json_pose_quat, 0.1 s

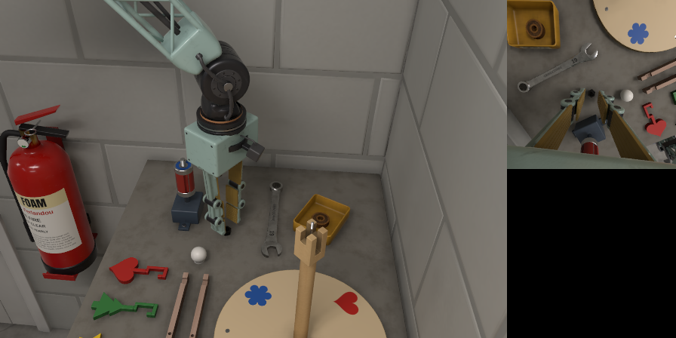R 786 348 46, -1 0 -100, -56 -83 0, 34. Base. Camera 924 -375 756, -9 78 -62, 99 11 0
{"arm": {"position": [0.786, 0.348, 0.046], "rotation": [0.000, 0.957, -0.290, -0.003], "gripper": 0.034}, "base": [0.000, 0.000, 0.000]}

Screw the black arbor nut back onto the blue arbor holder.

{"arm": {"rotation": [-0.002, 0.957, -0.289, 0.000]}}
